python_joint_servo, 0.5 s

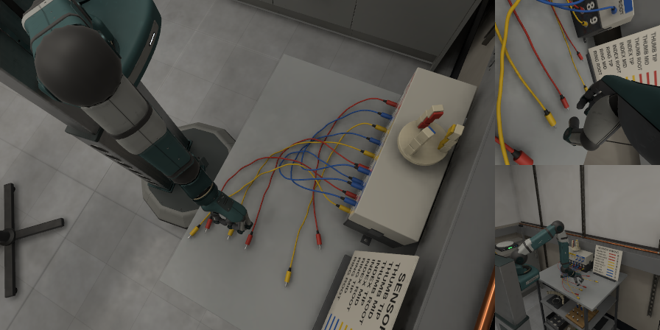R joints 31 54 127 -45 -42, 449 -249 61, -1 -46 -89, 100 1 -2, 10, tips 18 29 106, 18 64 107, 7 43 74. Torso joints 809. Base. Camera 642 -305 945, -22 25 -94, 94 33 -13
arm.servo_j([0.546, 0.946, 2.217, -0.783, -0.725])
arm.gripper.move(0.010)
arm.move_thumb(0.018, 0.029, 0.106)
arm.move_index(0.018, 0.064, 0.107)
arm.move_middle(0.007, 0.043, 0.074)
torso.move(0.809)
base.move(0.000, 0.000, 0.000)

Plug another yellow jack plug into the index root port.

arm.servo_j([0.571, 1.042, 2.177, -0.858, -0.705])
